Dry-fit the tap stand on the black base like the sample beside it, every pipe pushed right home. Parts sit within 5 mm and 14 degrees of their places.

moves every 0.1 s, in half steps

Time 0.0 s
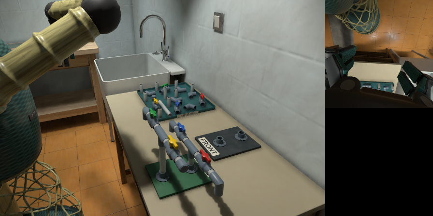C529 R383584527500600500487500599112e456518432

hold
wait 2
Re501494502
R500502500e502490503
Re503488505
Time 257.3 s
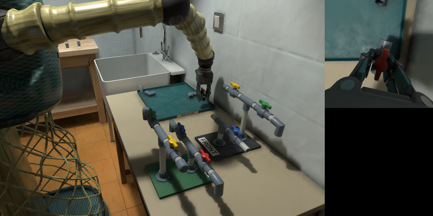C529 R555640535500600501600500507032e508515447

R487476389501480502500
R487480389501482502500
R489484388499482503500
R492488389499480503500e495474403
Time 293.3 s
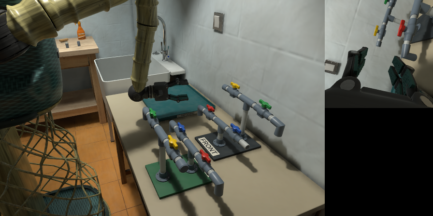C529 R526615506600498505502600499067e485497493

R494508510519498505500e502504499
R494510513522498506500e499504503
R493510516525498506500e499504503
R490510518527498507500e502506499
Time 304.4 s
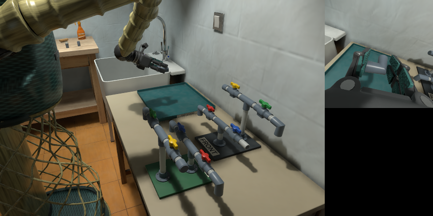C529 R498601554580547538543500409053e493496452

R500442500
R500412500503500493500
R499396498508500486500e482436481
R502388496513502478500e478434483
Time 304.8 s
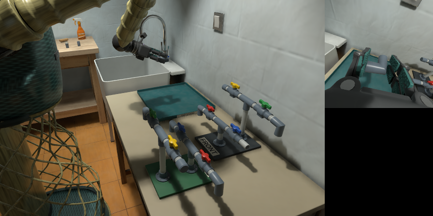C529 R497584554582542539543501410053e491486448

R509390488515502475500e479440480
R521404464515502470500
R535420437514500468500
R544440418514500468500
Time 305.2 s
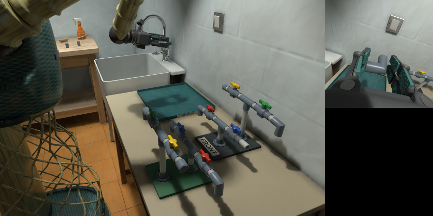C529 R500565549588524541542501409053e488474439

R550456408511502468500e497476437
R552468404508502467500e497482441
R553474405506502466500e500488442
R552480404506502466500e502494445
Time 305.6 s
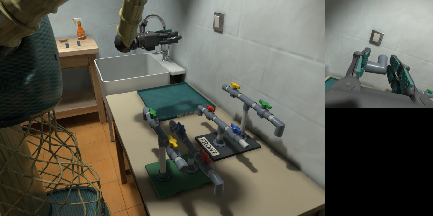C529 R512555527591497542542497409053e487470425

R553486401504502467500e502498448
R552488399501502467500e500498449
R551488402499502468500e499498452
R551490402499500468500e499500456
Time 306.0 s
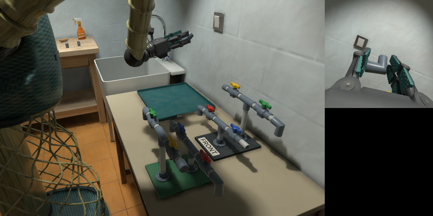C529 R523553506587475542540488409053e487469414

R551494402497500467500e499500459
R553496401495500468500e499506456
R552496404493500469500e506528417
R551494402490500468500e506546380
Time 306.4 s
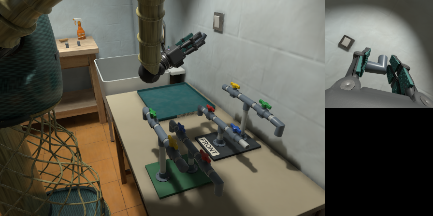C529 R534551485578456544537476410053e487471402

R552500399489500469500e499550373
R552502399487498470500e492540393
R549502403485496471500e487524419
R547504407484496473500e484526419
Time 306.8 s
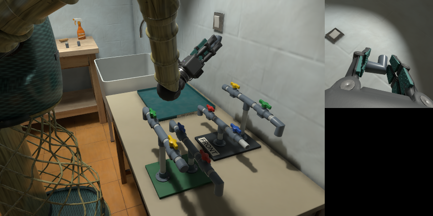C529 R546552463567445550531460414053e486479379

R549508406484498473500e486528429
R551512402483496475500
R552516404481496476500
R551518409478496476500e492524458
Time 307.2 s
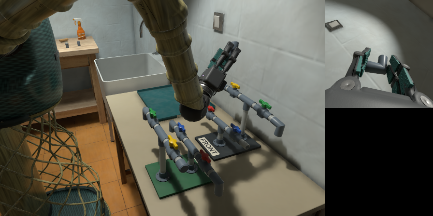C529 R557554442554440560524443421053e483484367

R547522411478496478500e490536448
R548530404478496478500e495536461
R547536407476494479500
R546548417475494482500
